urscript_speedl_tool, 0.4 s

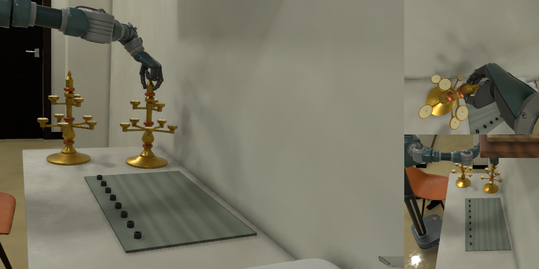R -191 179 1716, -1 100 1, 98 1 -19, 25, tips 15 24 124, 24 63 126, 6 63 126, -10 40 66, -21 39 59. Base. Camera 495, 1 20 98, 100 -7 0

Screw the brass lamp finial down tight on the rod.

speedl(in_tool([-0.001, 0.000, 0.000, -0.01, -0.01, 0.50]), a=5)
rq_move(240)
set_thumb([0.007, 0.076, -0.022])
set_index([-0.004, -0.035, -0.010])
set_middle([-0.003, -0.026, -0.014])
set_ring([0.000, 0.000, -0.010])
set_little([0.001, 0.003, -0.010])
set_base([0.000, 0.000, 0.000])
